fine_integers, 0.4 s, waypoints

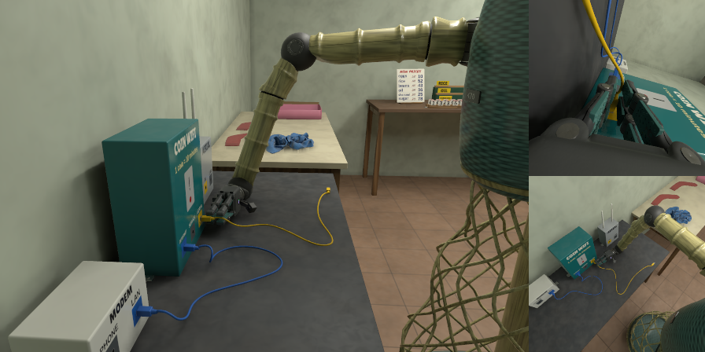R 809 -89 50, 21 98 1, 1 -1 100, 12. Base. Camera 662 871 502, 1 -95 -33, -100 -1 0
80879,-8926,5021,2342,20999,21220,1203,0,0,0

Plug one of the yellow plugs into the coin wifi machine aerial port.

82079,-8912,5021,2418,20927,21156,670,1,0,10
